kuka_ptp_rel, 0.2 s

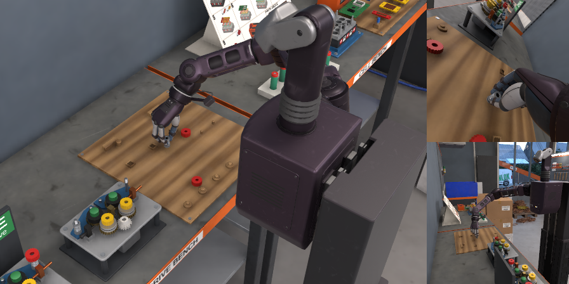R joints 77 51 -107 78 127 -42 -70, 510 -201 922, 0 0 -100, 28 96 0, 5, tips 12 32 104, 20 49 106, 5 50 105, -8 34 53, -17 33 48. Torso joints 767. Base. Camera -275 717 1990, 42 -61 -67, -81 -59 3

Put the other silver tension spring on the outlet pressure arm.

PTP_REL {A1 7.27, A2 1.49, A3 -3.98, A4 6.05, A5 -0.92, A6 0.04, A7 5.89}
GRIP(0.0)
SET_torso({t1 -1.1})
